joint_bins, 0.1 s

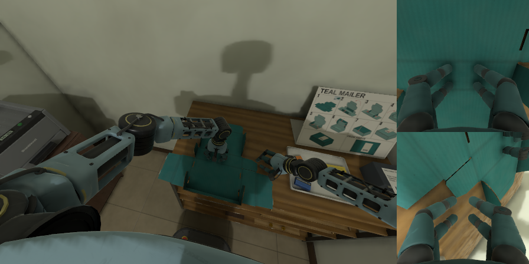R joints 51 58 -89 93 74 -21 -21, 507 -206 900, 44 45 -77, 41 67 62, 19, tips 19 -18 131, 19 18 131, -19 18 131, -19 -18 131. L joints 66 5 -101 56 76 -66 -35, 495 17 878, 0 0 -100, 2 100 0, 36, tips 18 27 131, 19 -26 131, -19 -26 131, -19 28 132. Torso joints 853. Base. Camera 121 15 1546, 59 14 -79, 23 -97 0

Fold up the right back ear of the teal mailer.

127 126 128 127 125 128 131 44 128 128 128 128 128 128 128 128 128 128 128 128 128 128 128 128 128 128 128 79 128 128 128 128 129 127 128 128 128 128 128 128 128 128 128 128
